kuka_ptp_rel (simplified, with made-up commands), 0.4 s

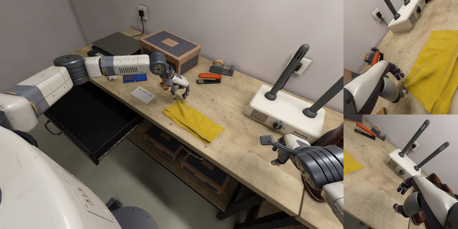R joints 118 71 -123 113 -116 48 -130, 566 -333 1032, 9 0 -100, 99 7 9, 34, tips 15 22 124, 24 71 125, 6 71 125, -10 41 66, -22 39 59. L joints 75 36 -79 81 71 -54 11, 665 125 948, -1 0 -100, -81 58 1, 33, tips 15 -23 124, 24 -71 125, 6 -71 125, -10 -40 65, -21 -39 60. Torso joints 719. Base. Camera 166 -186 1510, 52 37 -77, 61 -79 3

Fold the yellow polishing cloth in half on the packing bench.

R: PTP_REL {A1 -0.11, A2 -0.06, A3 -0.04, A4 0.01, A5 -0.18, A6 -0.07, A7 0.17}
R: GRIP(33.7)
L: PTP_REL {A1 0.88, A2 -0.51, A3 1.07, A4 -0.86, A5 2.28, A6 -1.75, A7 -3.43}
L: GRIP(33.0)
SET_torso({t1 1.0})
